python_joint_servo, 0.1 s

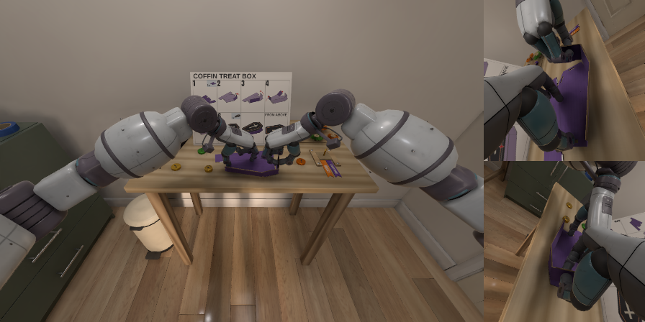R joints 91 47 -49 110 82 -73 -28, 717 -126 46, 15 -2 -99, 23 97 2, 0, tips 24 45 133, 28 63 135, 8 57 78. L joints 98 36 -61 104 70 -66 -16, 761 4 20, 20 2 -98, -31 95 -4, 45, tips 16 -14 152, 21 -106 153, 8 -54 93. Torso joints 305. Base. Head 0 40. Camera 253 0 445, 77 0 -64, 0 -100 0
right.servo_j([1.593, 0.823, -0.854, 1.920, 1.435, -1.274, -0.480])
right.gripper.move(0.000)
right.move_thumb(0.024, 0.045, 0.133)
right.move_index(0.028, 0.063, 0.135)
right.move_middle(0.008, 0.057, 0.078)
left.servo_j([1.706, 0.628, -1.062, 1.823, 1.225, -1.156, -0.272])
left.gripper.move(0.045)
left.move_thumb(0.016, -0.014, 0.152)
left.move_index(0.021, -0.106, 0.153)
left.move_middle(0.008, -0.054, 0.093)
torso.move(0.305)
base.move(0.000, 0.000, 0.000)
head.move(-0.005, 0.699)

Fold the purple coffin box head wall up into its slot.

right.servo_j([1.595, 0.818, -0.860, 1.910, 1.428, -1.276, -0.483])
right.move_thumb(0.026, 0.057, 0.127)
right.move_index(0.030, 0.053, 0.129)
right.move_middle(0.009, 0.056, 0.078)
left.servo_j([1.695, 0.625, -1.070, 1.807, 1.226, -1.147, -0.289])
left.gripper.move(0.049)
left.move_thumb(0.017, -0.012, 0.152)
left.move_index(0.022, -0.107, 0.154)
left.move_middle(0.009, -0.054, 0.093)
head.move(-0.007, 0.699)
